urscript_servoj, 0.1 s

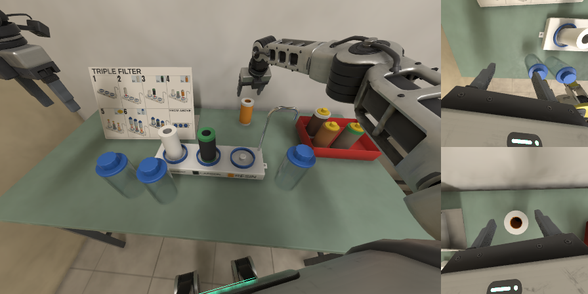R joints 94 22 -108 37 -83 59 21, 703 -272 163, 42 -3 -91, -8 -100 0, 82. L joints 110 46 -98 74 -79 100 0, 518 307 292, 0 0 -100, -46 -89 0, 77. Torso joints 418. Base. Head -12 48. Camera 117 -16 490, 66 -14 -74, -21 -98 0
servoj([1.6346, 0.3783, -1.8909, 0.6450, -1.4482, 1.0359, 0.3675]) # right
rq_move(65) # right
servoj([1.9188, 0.8055, -1.7024, 1.2936, -1.3747, 1.7481, 0.0064]) # left
rq_move(75) # left
set_torso([0.418])
set_base([0.000, 0.000, 0.0000])
set_head([-0.2102, 0.8361])

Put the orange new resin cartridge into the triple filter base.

servoj([1.6303, 0.3753, -1.8925, 0.6453, -1.4513, 1.0281, 0.3737]) # right
set_base([0.000, 0.000, -0.0001])
